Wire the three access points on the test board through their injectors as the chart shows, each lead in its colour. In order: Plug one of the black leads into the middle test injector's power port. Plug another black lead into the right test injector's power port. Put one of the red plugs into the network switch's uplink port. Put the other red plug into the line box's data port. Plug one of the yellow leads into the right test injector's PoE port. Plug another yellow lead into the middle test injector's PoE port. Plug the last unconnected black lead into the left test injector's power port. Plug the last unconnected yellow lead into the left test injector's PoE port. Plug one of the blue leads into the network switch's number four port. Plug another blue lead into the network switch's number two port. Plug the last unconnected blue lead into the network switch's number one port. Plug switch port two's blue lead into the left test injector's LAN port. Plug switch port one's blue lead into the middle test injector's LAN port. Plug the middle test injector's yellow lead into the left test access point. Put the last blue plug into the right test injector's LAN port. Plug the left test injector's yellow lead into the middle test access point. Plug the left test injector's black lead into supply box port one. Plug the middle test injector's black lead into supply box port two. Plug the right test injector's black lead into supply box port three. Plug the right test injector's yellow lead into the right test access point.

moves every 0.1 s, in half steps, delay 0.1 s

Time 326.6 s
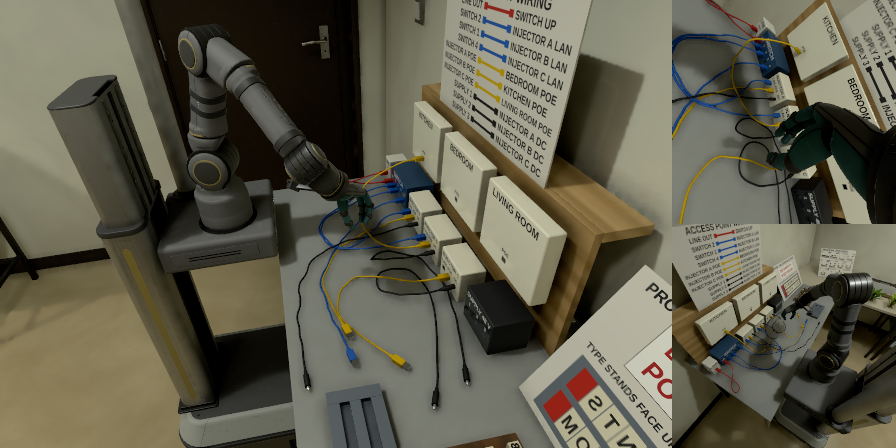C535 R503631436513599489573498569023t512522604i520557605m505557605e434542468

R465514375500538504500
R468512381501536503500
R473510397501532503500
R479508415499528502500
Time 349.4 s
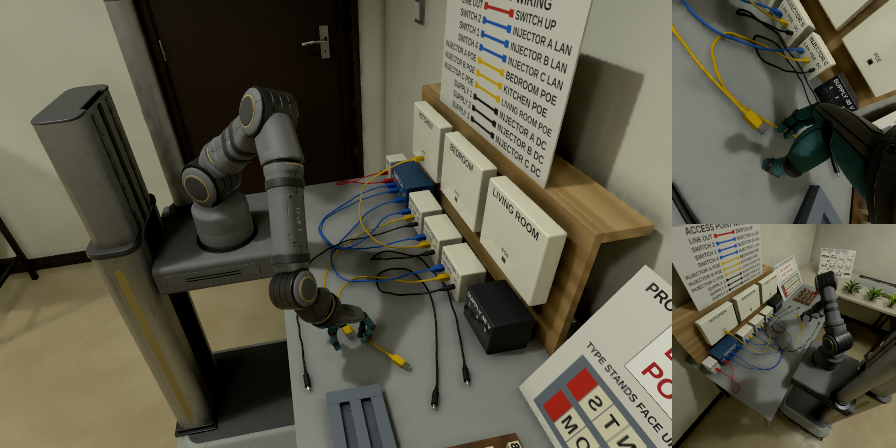C535 R497667387497600495590505544042t513512604i520567606m505567605e467563430

R505518512
R507508516
R509502521
R508500523
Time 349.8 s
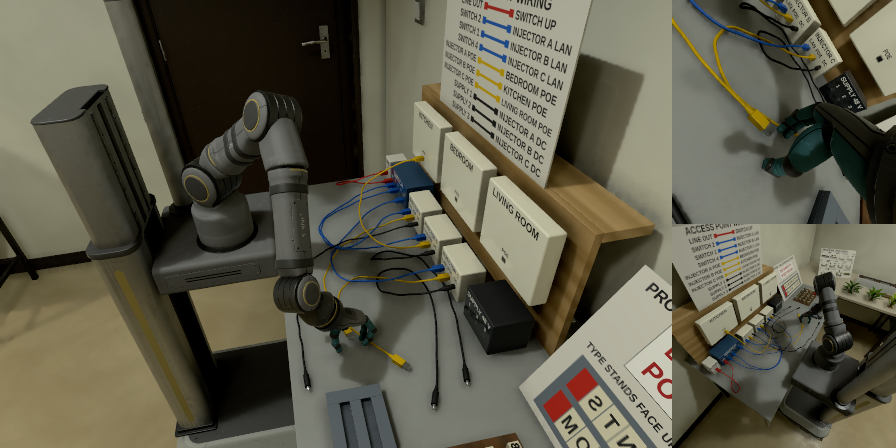C535 R498670389496600495590505544041t513512604i520566605m505567605e468565429

R509500525
R506500526
R503500527
R498500524
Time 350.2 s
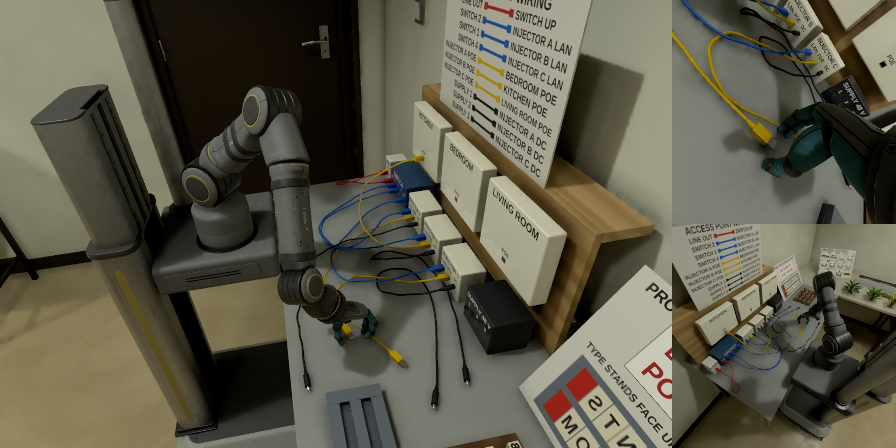C535 R499670393496600495590506544041t513512604i520566605m505567605e468563432

R493500524
R492500523
R493500524
R494500519
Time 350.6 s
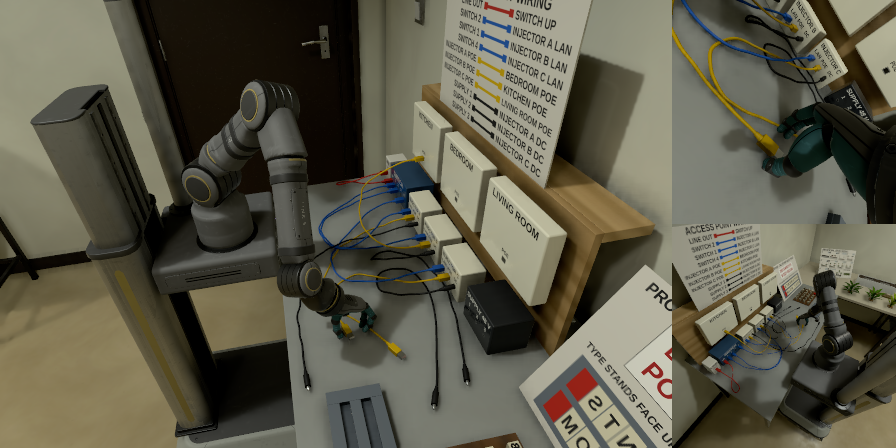C535 R498670397497600495590506544042t513512604i520566605m505567605e467561434

R497500514
hold
hold
Ri501501499
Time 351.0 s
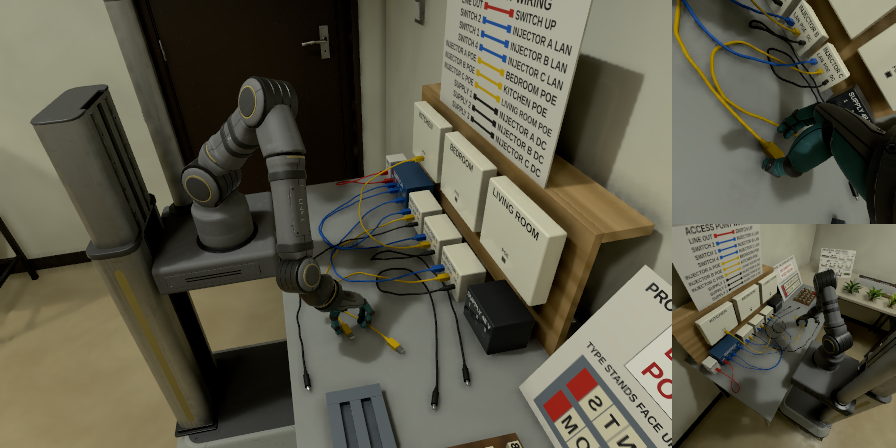C535 R497670400496600495590506544042t513512604i520566605m505567605e466560435

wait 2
R500500500i500500501
Rt500505501i499495501m500495500
R500500500497500496500i499490501
R497500501494500494500t500505500i500495500m500495500
R495502502491500492500t500505500i500494500m500495500
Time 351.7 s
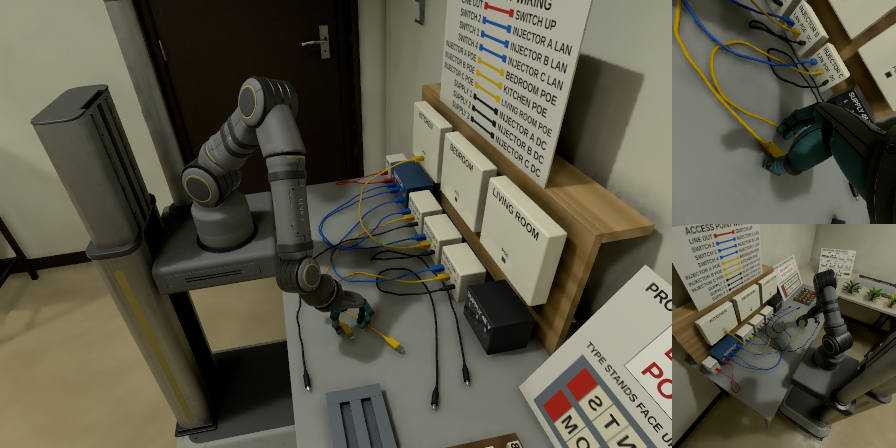C535 R497670400497600494590505544035t513515605i520563606m505563605e466560435

R492502502490500490500t500504499i500496499m500498499
R490502501488500489500t501517495i499489497m500492497
R491502500488500489500t503531487i498482494m500485494
R493500501487500490500t504535482i498481493m499482492
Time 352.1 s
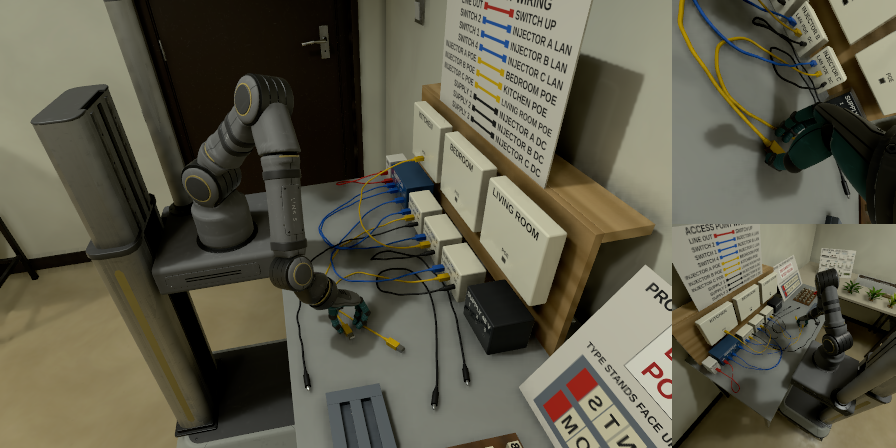C535 R496670400503599488590502543022t513523604i520556605m505558604e464558435

R495500502489500491500t503523489i498487496m499489496
R495500502491500492500t502516494i498489497m500492498
Rt501509497i499493498m501495499
Rt500502500i500496499m501499500
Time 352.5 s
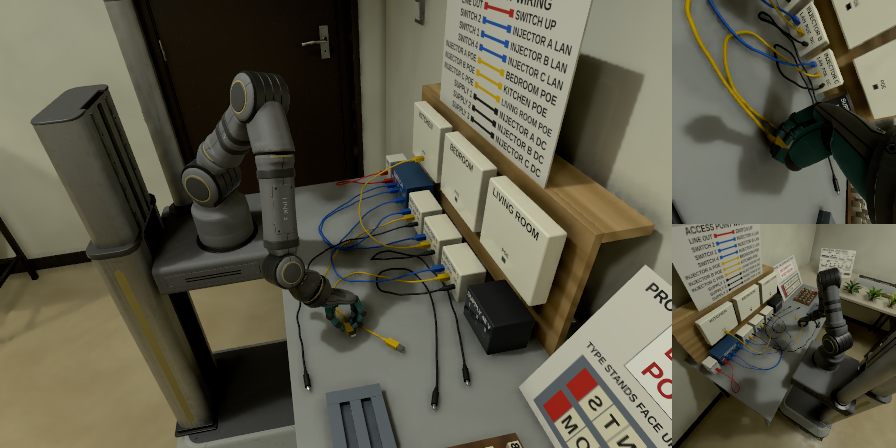C535 R495670400509598481590500543009t514531602i519553604m504553603e463557435

Rt499497501i501500500m500502501
Rt499496501i500501500m500503501
Rt499496501i500502501
Rt499499501i500499501m500500501
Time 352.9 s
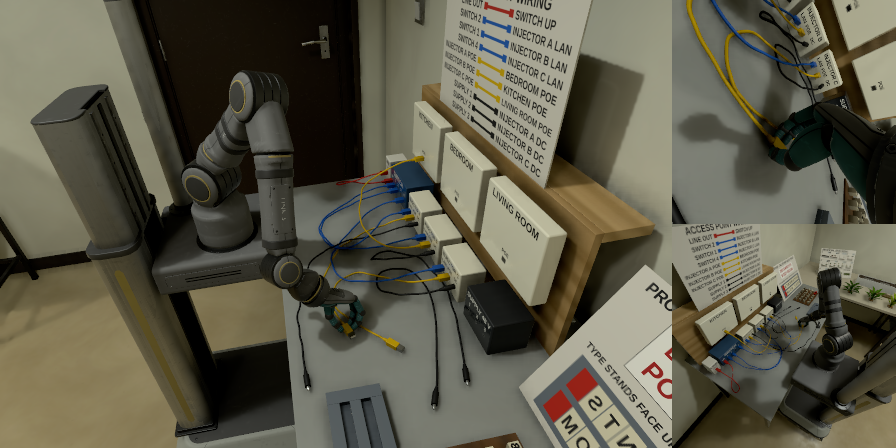C535 R495670400510598480590500543014t514528603i520553604m505555604e463557435

Rt500503500i500497500m500497500
Rt500505499i500496499m500496499
Rt500506499
Ri499496499m500497499
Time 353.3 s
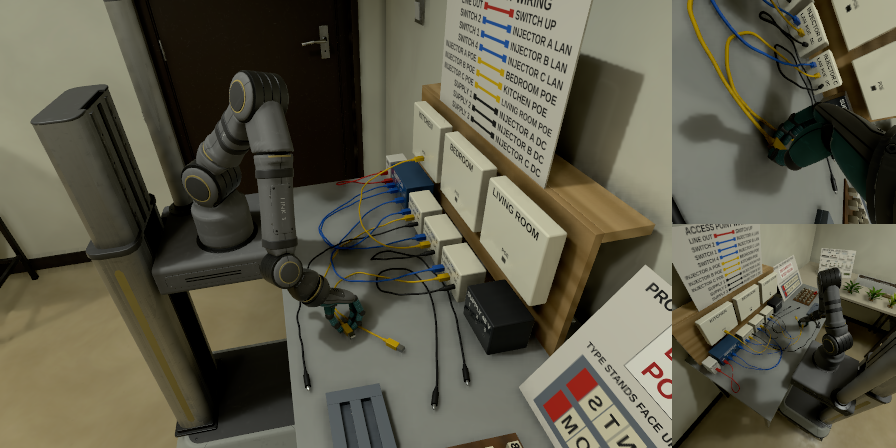C535 R495670400510598480590500543013t513527604i520552605m505553605e463557435

hold
hold
Rt501505498
Rt501506498
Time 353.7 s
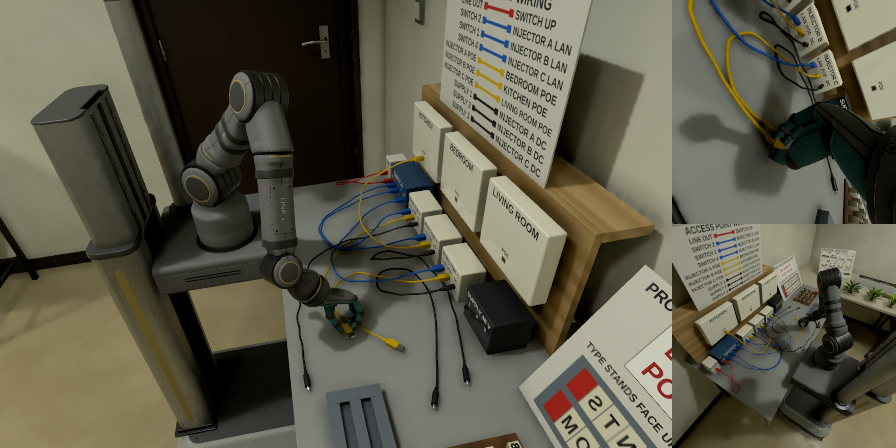C535 R495670400510598480590500543012t513528604i519551605m505552604e463557435

Ri500496499
hold
R500498500t501510497i499494499m500496499
R500492500498498499500t502514495i499492498m500494498
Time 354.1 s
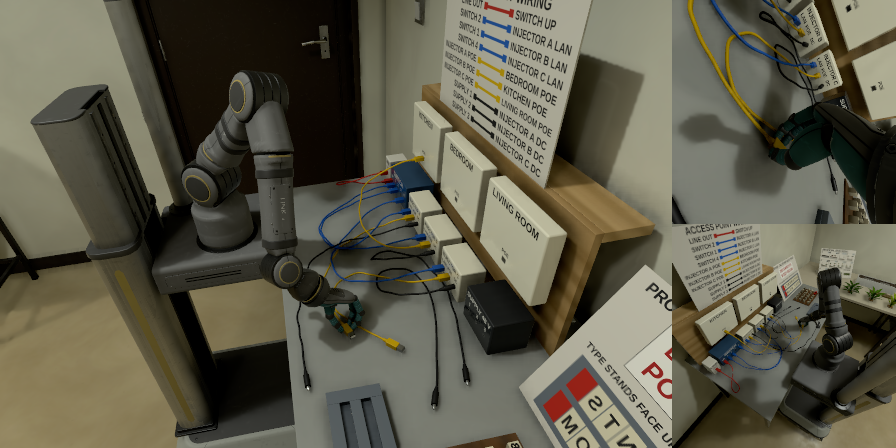C535 R495670400510598480590500543011t513528604i520551605m505553604e463557435

R502482501i499491497
R503466502500494500500t502514495m499493497
R510450510500490500500
R518438521500484500500
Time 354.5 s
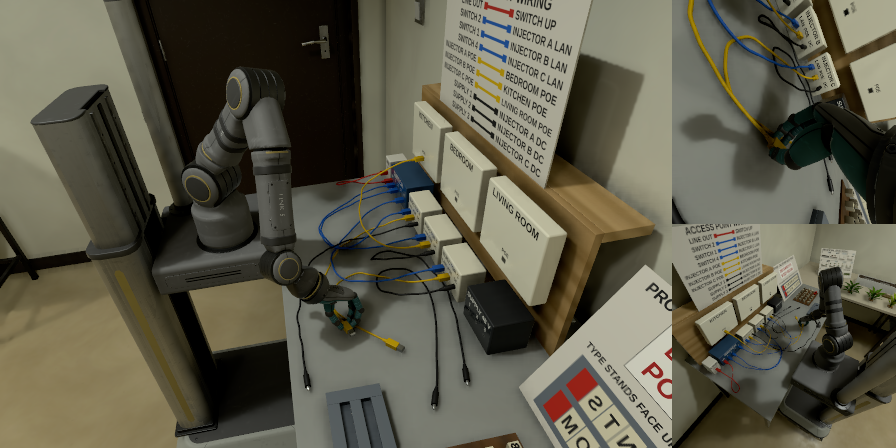C535 R495667400510597480590500545010t513529603i520550605m506552604e461555436

R528432536500476500500t502515495
R538430551500470500500
R546432560500464500500
R551436568500460500500
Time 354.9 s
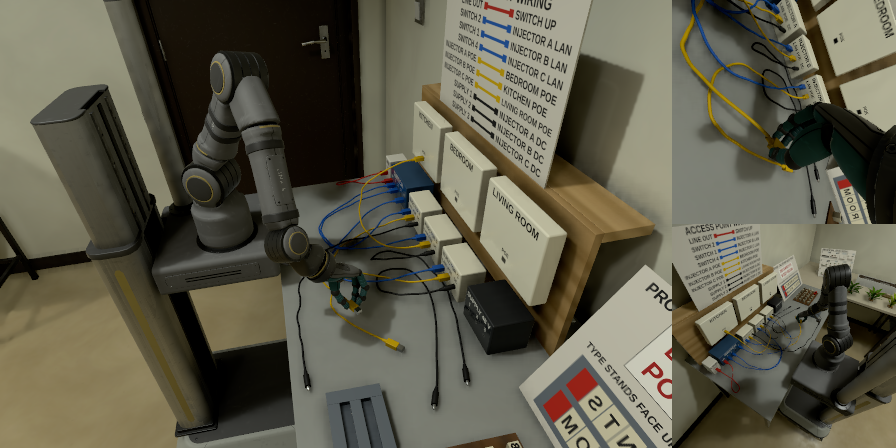C535 R499655406513597481583500556010t513529604i520550605m505552604e453548442

R551444572502458501500
R552454580502454501500
R553462585502452501500
R557468587500450500500
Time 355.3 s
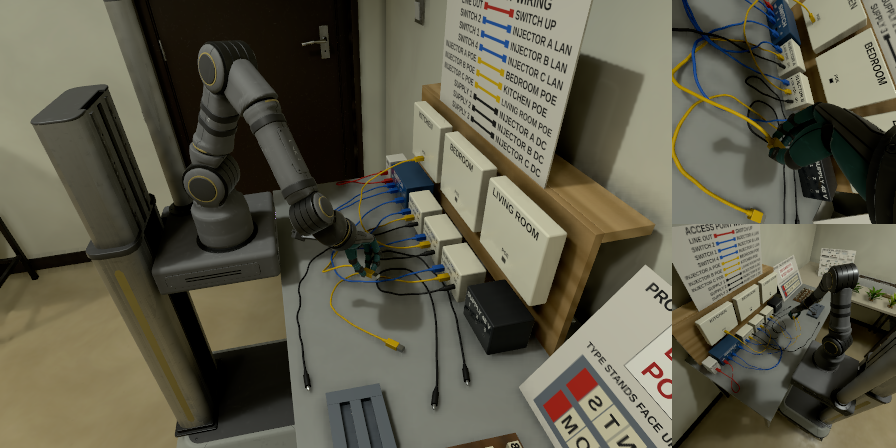C535 R509645419517597485565500576010t513529604i520550605m505552604e449545447

R558470585500450500500
R559472586500450500500
R562474585500450500500
R563474584500452500500
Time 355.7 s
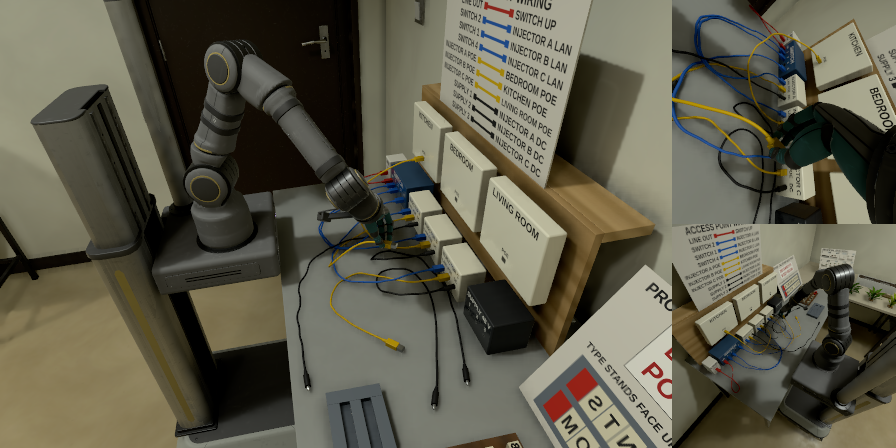C535 R519639434521597491539500592010t513529604i520550605m505552604e452546450

R567476581502454501500
R569476580502458501500
R571480574501460498500
R569484564501466498500
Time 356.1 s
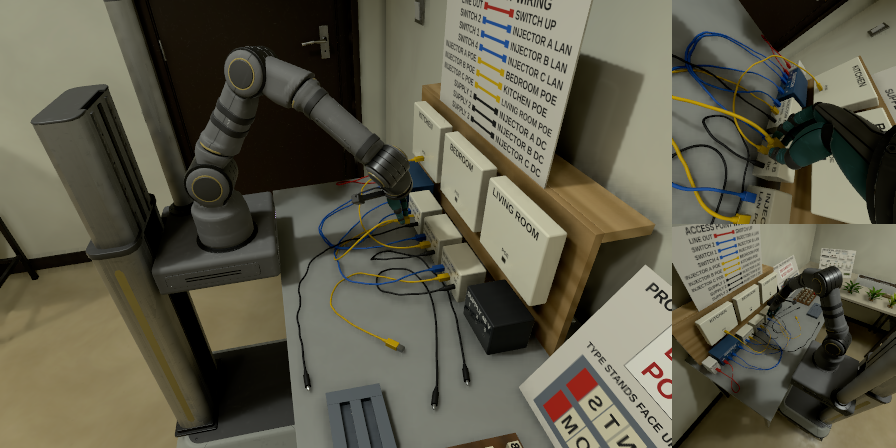C535 R531635450521598497510500600010t513529604i520550605m505552604e460551454

R565490548501470498500
R562496533500478500500
R555500520501482498500
R549502511501486498500
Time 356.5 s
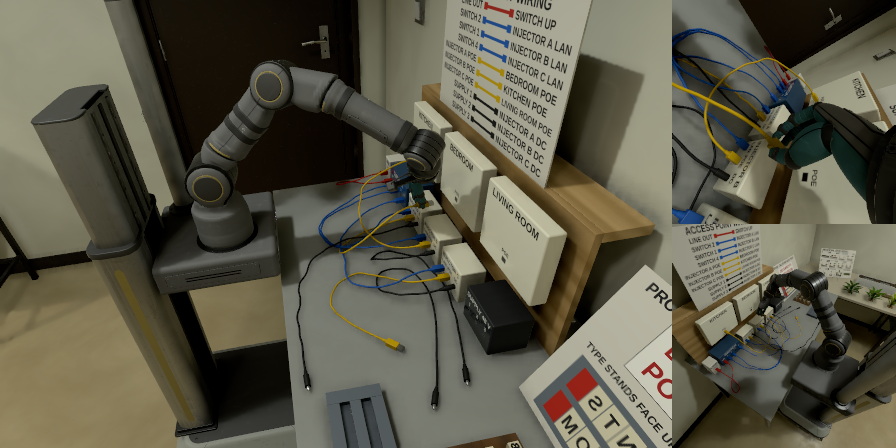C535 R544632460522598502490500599010t513529604i520550605m505551604e470558455

R537504507501490498500
R526502503
R515500502500498500500
hold
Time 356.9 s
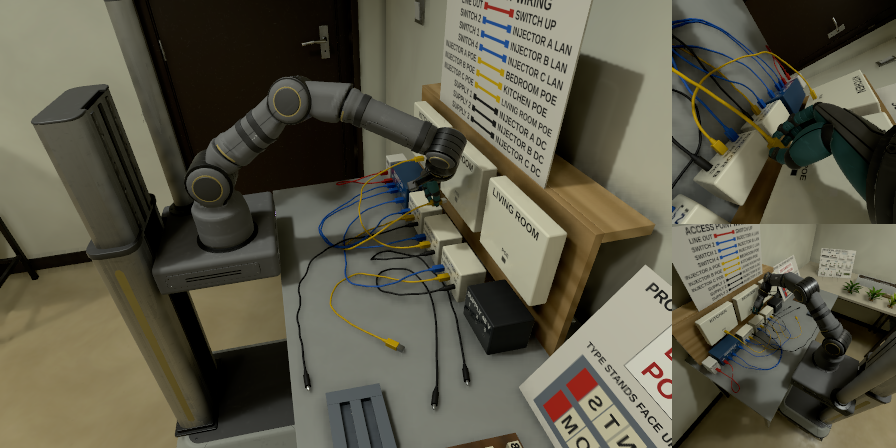C535 R551633461522598504483500599010t513529604i520550605m505551604e476566455

Ri498491497m500494498
R500500500501500498500
hold
hold
